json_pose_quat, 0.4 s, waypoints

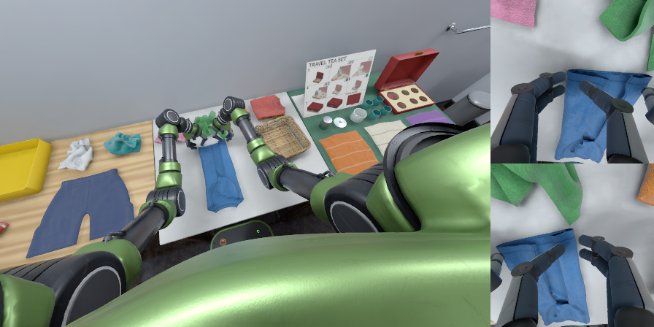R 633 -46 832, 0 0 -100, -5 -100 0, 20, tips 0 -19 146, 12 18 147, -12 18 146. L 630 97 832, 0 0 -100, 5 -100 0, 20, tips 0 19 145, 12 -18 147, -12 -18 147. Base. Camera 95 -16 1602, 42 -12 -90, -27 -96 0
{"right": {"position": [0.633, -0.046, 0.832], "rotation": [0.000, -1.000, 0.025, 0.001], "gripper": 0.020, "thumb": [0.000, -0.019, 0.146], "index": [0.012, 0.018, 0.147], "middle": [-0.012, 0.018, 0.146]}, "left": {"position": [0.630, 0.097, 0.832], "rotation": [0.001, -1.000, -0.027, -0.001], "gripper": 0.020, "thumb": [0.000, 0.019, 0.145], "index": [0.012, -0.018, 0.147], "middle": [-0.012, -0.018, 0.147]}, "base": [0.000, 0.000, 0.000]}

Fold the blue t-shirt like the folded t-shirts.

{"right": {"position": [0.640, -0.041, 0.801], "thumb": [0.000, -0.020, 0.145], "index": [0.012, 0.018, 0.146]}, "left": {"position": [0.623, 0.098, 0.800]}}
